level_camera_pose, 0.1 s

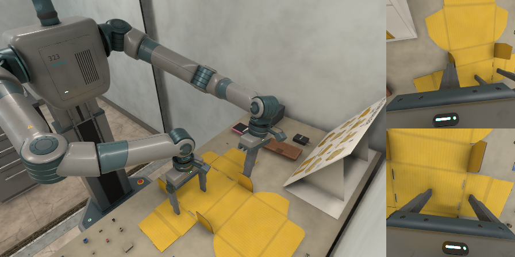R -64 700 521, 3 100 -3, -72 0 -70, 120. L 145 649 581, -18 97 -17, -70 -25 -67, 0. Base. Camera 715, -5 60 80, 100 8 0
R484675380503600497428500430120 L536662395482597483430475433000 B500500500

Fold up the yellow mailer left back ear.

R484678380504600496428500430120 L530667389473593475433464435000
